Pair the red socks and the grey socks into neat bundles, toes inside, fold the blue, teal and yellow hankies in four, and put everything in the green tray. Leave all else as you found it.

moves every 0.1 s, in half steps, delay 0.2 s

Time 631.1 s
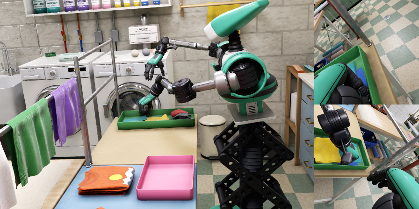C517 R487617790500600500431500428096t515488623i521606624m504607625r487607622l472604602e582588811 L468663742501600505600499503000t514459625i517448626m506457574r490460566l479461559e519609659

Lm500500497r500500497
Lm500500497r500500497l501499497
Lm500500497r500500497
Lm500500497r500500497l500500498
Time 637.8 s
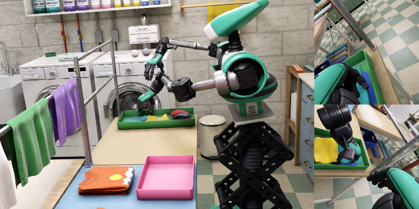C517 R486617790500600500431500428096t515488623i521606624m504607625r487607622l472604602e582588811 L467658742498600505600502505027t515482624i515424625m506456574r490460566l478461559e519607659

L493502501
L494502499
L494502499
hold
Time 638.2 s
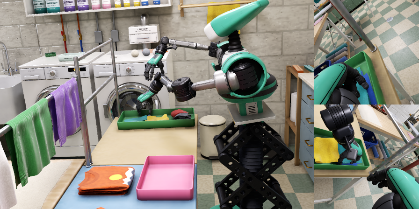C517 R486617790500600500431500428096t515488623i521606624m504607625r487607622l472604602e582588811 L465658742498600505600502505027t515482624i515424625m506456574r490460566l479461559e519607660

hold
hold
L504498499501500504500t500495500i499505500
L507496499501500507500i499510500
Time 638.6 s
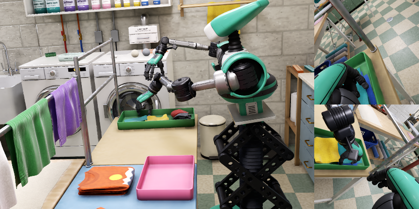C517 R486617790500600500431500428096t515488623i521606624m504607625r487607622l472604602e582588811 L465659742498600505600502505027t515482624i515424625m506456574r490460566l479461559e519607660

L510496500499500508500i500506500
L510494500498500510500t500496500i500505500e496494495
L513494500499500511500i500503500e496494495
L513496500499500511500t500496500e498496494
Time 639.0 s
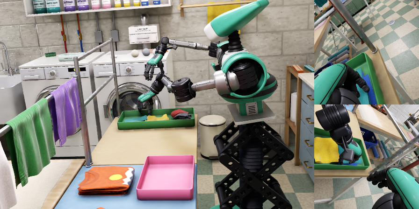C517 R486617790500600500431500428096t515488623i521606624m504607625r487607622l472604602e582588811 L466658742492600504600508505018t515476624i515432625m506456574r490460566l479461559e518607659

L514498499499502511500t500499500i500502500
L513500500498502514500t500494499i501507499m500500499r500500498l500500499
L516500500498500514500t500499500i500501500m499500500r499500500l500501500
L517502502498500514500t500495499i500504499m500500499r500500499l500500499e503514500
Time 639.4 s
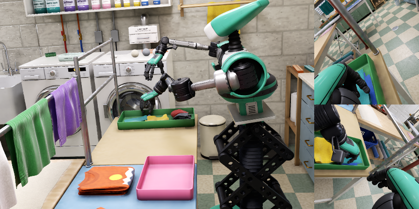C517 R487617790500600500431500428096t515488623i521606624m504607625r487607622l472604602e582587811 L469657742483599504599517504012t515472624i515436625m506456574r490460566l479461559e518607657

L517502502498500514500t500501501i500497501m500500501r500500501l500500501e504520499
L516502500498500514500e506520498
L513502500500500513500e506516501
L508504501500500510500t500501500e507516499
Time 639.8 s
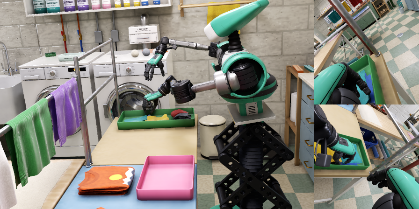C517 R486617790500600500431500428096t515488623i521606624m504607625r487607622l472604602e582588811 L472657743473596503596527503010t515471624i516436626m506456574r490460566l479461560e519610657

L507510502499500508500
L506514501499500506500e508522501
L503518500499500506500e510524500
L502518499e510524500
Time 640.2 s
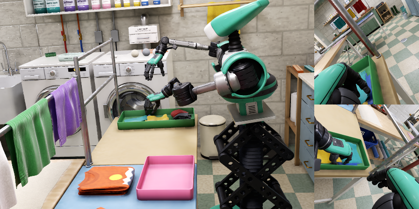C517 R487617790500600500431500428096t515488623i521606624m504607625r487607622l472604602e582588811 L473659743467594502594533503012t515472625i516435626m506456575r490460566l479461560e520613657

L498510501e508516501
L496504501e506514501
L492500499
L489500499
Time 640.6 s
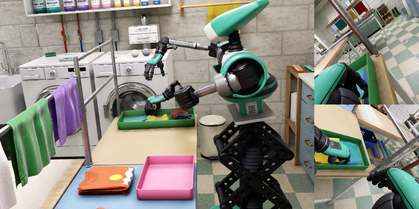C517 R487617790500600500431500428096t515488623i521606624m504607625r487607622l472604602e582588811 L473662743466594502594534503012t515472624i516435626m506456575r490460566l479461560e522617658

L486500498
L490500500t500499500
L492500499
L493500501
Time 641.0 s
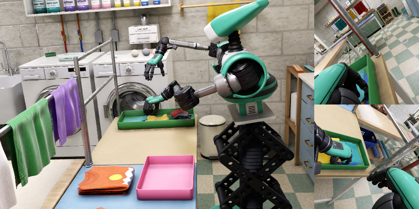C517 R487617790500600500431500428096t515488623i521606624m504607625r487607622l472604602e582588811 L470662743466594502594534503012t515472625i516435626m506456575r490460566l479461560e522617658

L494500499
hold
hold
hold
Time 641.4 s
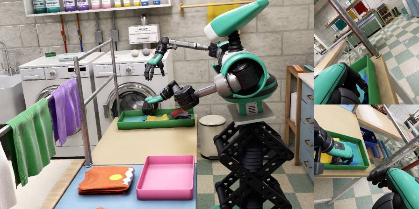C517 R487617790500600500431500428096t515488623i521606624m504607625r487607622l472604602e582588811 L469662743466594502594534503011t515472625i516435626m506456575r490460566l479461560e522617658

L497502500499500493500
L497502500500500484500
L496502501501500479500
L494504499501500476500
L494504499501500479500e498488504
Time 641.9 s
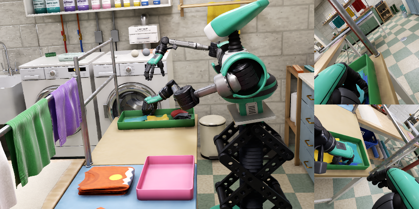C517 R487617790500600500431500428096t515488623i521606624m504607625r487607622l472604602e582588811 L469662743473596502596527503011t515471624i516435626m506456575r490460566l479461560e522617658

L496504501501500482500
Lt500502500
Lt501502500
L500500500500502500500
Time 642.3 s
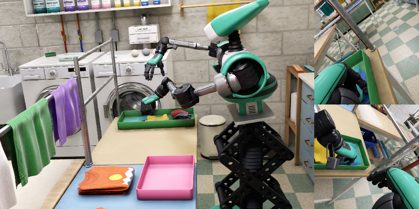C517 R487617790500600500431500428096t515488623i521606624m504607625r487607622l472604602e582587811 L469663743487599503599513504010t515471624i516435626m506456575r490460566l479461560e522615659

hold
L500500500500500500500
hold
Lt500499500i500504499
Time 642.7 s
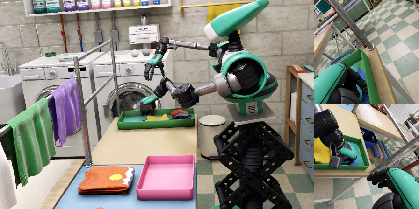C517 R487617790500600500431500428096t515488623i521606624m504607625r487607622l472604602e582588811 L469663743488599503599512503011t515471624i516435626m506456575r490460566l479461560e522615659

L503500500t500496501i500507500
L506500501i500506500
L504500499t500496500i500505500
L504500499t500494500i501506500
L504500499t500494500i501506500
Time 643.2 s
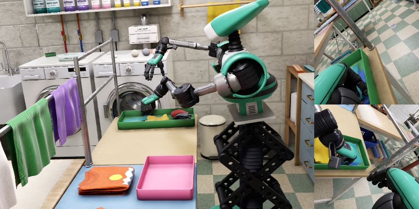C517 R487617790500600500431500428096t515488623i521606624m504607625r487607622l472604602e582588811 L470663743488599503599512503004t515468625i516442626m506456575r490460566l479461560e522615659

L504500499t500494500i501506499
L504500499t500494499i501507498
L504500499t500493499
hold
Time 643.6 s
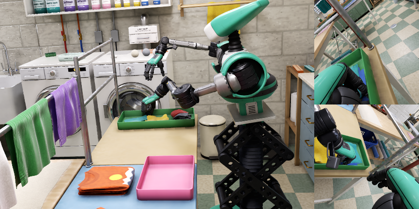C517 R487617790500600500431500428096t515488623i521606624m504607625r487607622l472604602e582588811 L470663743488599503599512503000t515463625i516447626m506456575r490460566l479461560e522616659

Li501504499
Lt501489497i501510497m500500498r500500498l500500498
L500500500t501485494i502515494m500500497r500500497l501500497
Lt502483494i503516494m500500497r500500497
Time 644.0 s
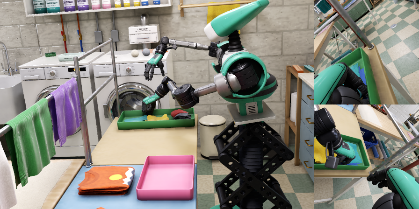C517 R487617790500600500431500428096t515488623i521606624m504607625r487607622l472604602e582588811 L471663743488599503599512503000t515462625i516447626m506456574r490460566l479461559e522616659

Lm500500497r500500497l501499497
Lm500500497r500500497
Lm500500497r500500497l500500498
Lm500500497r500500497l500500498
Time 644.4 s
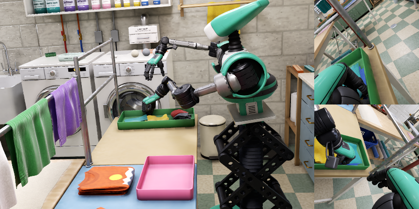C517 R487617790500600500431500428096t515488623i521606624m504607625r487607622l472604602e582588811 L471663743488599503599512503000t516462625i519448626m506456570r490460562l479460555e522616659

Lm500500497l500500498
Lm500500497r500499497l500499498
Lm500500497l500499498
Lm500500497
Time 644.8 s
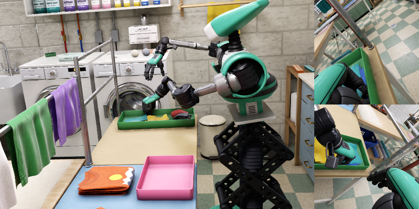C517 R487617790500600500431500428096t515488623i521606624m504607625r487607622l472604602e582588811 L471663743488599503599512503000t516462625i519448626m506456566r490460559l479460553e522616659

Lm500499498r499499499l500499499
hold
L502500499r500499499e496492498
L503498500r500499499e493486498
L503496500r500498499e493486498
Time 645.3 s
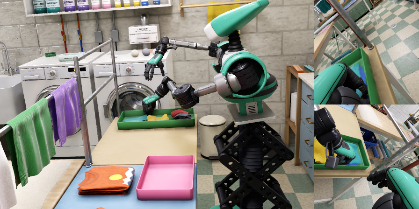C517 R487617790500600500431500428096t515488623i521606624m504607625r487607622l472604602e582587811 L471663743488599503599512503000t516462625i519448626m506455563r490458557l478458551e521615658

L503494500e493488498
L504494499e495490497
L506494498
L509496498
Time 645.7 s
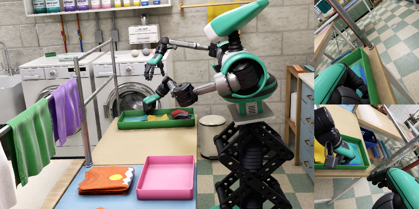C517 R486617790500600500431500428096t515488623i521606624m504607625r487607622l472604602e582588811 L471662743488599503599512503000t515461625i519448626m506455563r490457556l478458551e520613658

L509498498
L509498498
L509498498
L510500497
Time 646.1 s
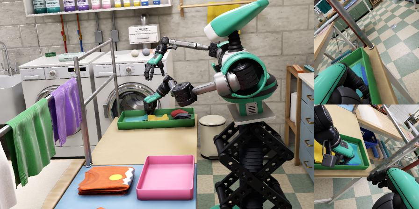C517 R487617790500600500431500428096t515488623i521606624m504607625r487607622l472604602e582588811 L473661743488599503599512503000t515461625i519447626m506455563r490457556l478458551e520613657

L510500497
L509498498
L509498498
hold
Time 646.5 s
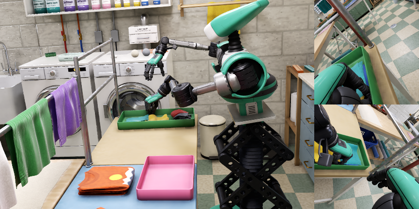C517 R486617790500600500431500428096t515488623i521606624m504607625r487607622l472604602e582588811 L475661742488599503599512503000t515461625i519447626m506455563r490457556l478458551e519613657

hold
hold
hold
L502500499
L502502499
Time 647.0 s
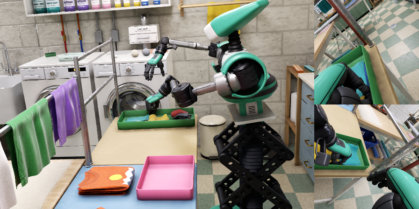C517 R486617790500600500431500428096t515488623i521606624m504607625r487607622l472604602e582588811 L476661742488599503599512503000t515461625i519447626m506455563r490457556l478458551e519613656

L503504497
hold
L503502500
L503502500
hold
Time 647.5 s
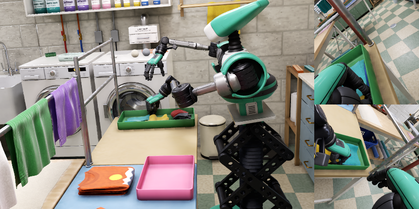C517 R486617790500600500431500428096t515488623i521606624m504607625r487607622l472604602e582588811 L476662742488599503599512503000t515461625i519447626m506455563r490457556l478458551e519614656

hold
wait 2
Lt501489496i500510496m500500502r500501502l500501501
L503500500t500500498i498498499m500500506r500504504l501501504
Lt500508499i497490499m500503509r500502508l500501505
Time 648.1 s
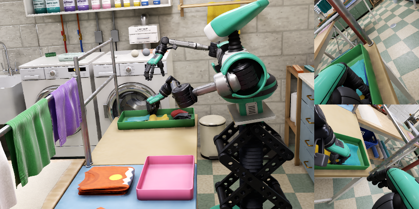C517 R486617790500600500431500428096t515488623i521606624m504607625r487607622l472604602e582588811 L476662742488599503599512503000t515461625i519447626m506455563r490457556l478459551e519614656

Lt500510500i497488499m500501508r500501505l500501504
Lm500500505r500500503
Li499496500r500500502l500500502
Lr500500502
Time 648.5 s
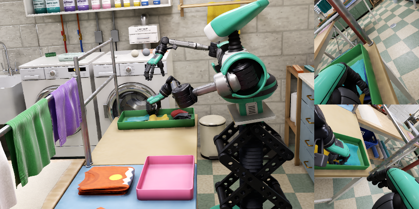C517 R487617790500600500431500428096t515488623i521606624m504607625r487607622l472604602e582588811 L477662742488599503599512503009t515470624i515436625m506457573r490460563l478460557e520614656

Lr500500502l501500502
hold
L502498499r500500501
Ll500501501
L504500499
hold
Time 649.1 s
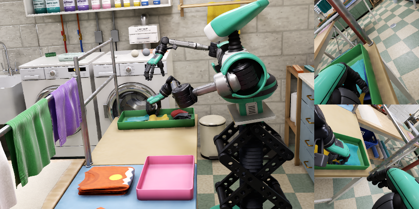C517 R486617790500600500431500428096t515488623i521606624m504607625r487607622l472604602e582588811 L477662742488599503599512503011t515471625i515436625m506456574r490460566l479460559e519614656

hold
L502498499
hold
hold
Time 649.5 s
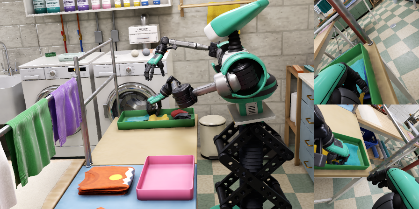C517 R486617790500600500431500428096t515488623i521606624m504607625r487607622l472604602e582588811 L478662742488599503599512503011t515471625i515436625m506456574r490460566l478461560e519614656

hold
L504500499
L507500499
L510500500
L510498500
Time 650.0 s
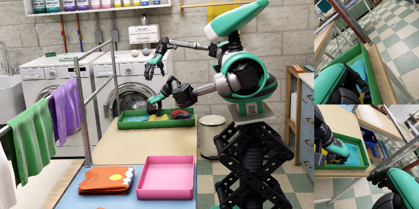C517 R486617790500600500431500428096t515488623i521606624m504607625r487607622l472604602e582588811 L478662742488599503599512503011t515471625i515436625m506456574r490460566l478461560e519614656

L510498500
L512498498
L512498498
L512496498
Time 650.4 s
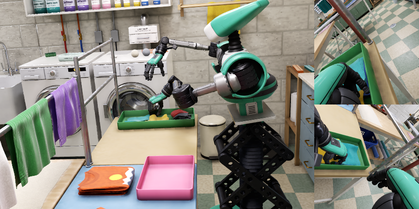C517 R486617790500600500431500428096t515488623i521606624m504607625r487607622l472604602e582588811 L480662742488599503599512503011t515471625i515436625m506456574r490460566l478461560e520615655

L512496498
L510496500
L508496501
L508496501
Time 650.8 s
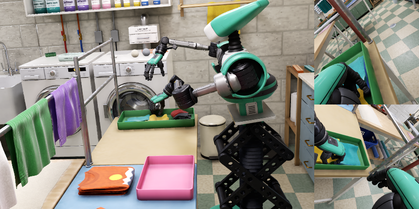C517 R487617790500600500431500428096t515488623i521606624m504607625r487607622l472604602e582588811 L482661741488599503599512503011t515471625i515436625m506456574r490460566l478461560e519615655

hold
hold
hold
L504494499
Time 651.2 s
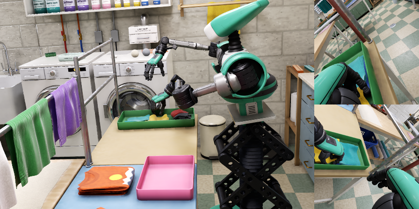C517 R487617790500600500431500428096t515488623i521606624m504607625r487607622l472604602e582588811 L484661741488599503599512503011t515471625i515436625m506456574r490460566l478461560e519615655

L509486498
L509478498
L507476499
L504472499e494482499
L502468499e492478499
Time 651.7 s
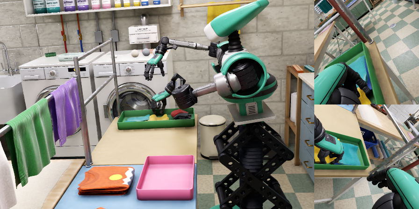C517 R487617790500600500431500428096t515488623i521606624m504607625r487607622l472604602e582588811 L485658741488599503599512503011t515471625i515436625m506456574r490460566l478461560e519614655

L500464497e489472499
L502464496e488468497
L503464495e489466496
L504466492e491466495
